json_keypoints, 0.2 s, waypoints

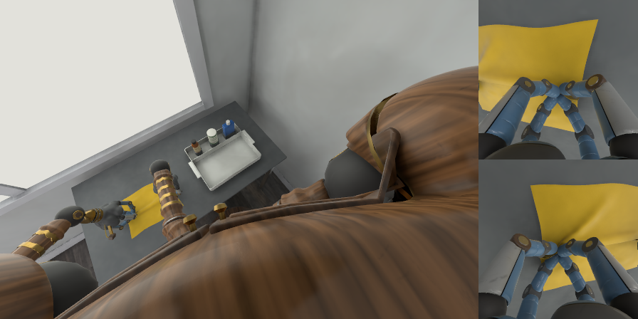R 427 286 15, -7 25 -97, 55 82 17, 8, tips 0 -16 172, 10 1 170, 0 12 171, -11 1 171. L 380 501 15, 3 -26 -97, -84 52 -17, 8, tips 0 16 172, 10 1 169, 0 -12 170, -10 -2 170. Base. Camera 87 -16 943, 39 -15 -91, -36 -93 0
{"right": {"points": [435.2, 255.9, 131.2, 419.3, 274.3, 12.9, 434.8, 297.3, 17.7], "thumb": [0.0, -15.9, 172.4], "index": [10.5, 1.2, 170.5], "middle": [-0.4, 11.7, 171.1], "ring": [-10.9, 1.0, 171.2]}, "left": {"points": [376.0, 531.5, 131.0, 368.0, 508.0, 12.7, 391.9, 493.3, 17.4], "thumb": [0.0, 15.7, 172.2], "index": [9.6, 0.8, 169.4], "middle": [0.5, -12.2, 170.4], "ring": [-10.3, -1.6, 170.0]}, "base": [0.0, 0.0, 0.000]}

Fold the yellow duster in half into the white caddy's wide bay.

{"right": {"points": [440.2, 253.3, 127.8, 426.4, 274.1, 10.0, 437.4, 290.5, 13.3], "thumb": [0.0, -9.1, 169.3], "index": [1.1, 0.1, 165.4], "middle": [-0.4, 1.3, 165.2], "ring": [1.1, -0.1, 164.1]}, "left": {"points": [378.3, 537.0, 127.6, 374.0, 511.4, 10.0, 390.7, 501.1, 13.4], "thumb": [0.0, 9.2, 169.3], "index": [2.3, -0.2, 165.7], "middle": [0.0, -2.7, 165.8], "ring": [-2.1, -0.2, 166.0]}, "base": [0.1, 0.1, 0.000]}
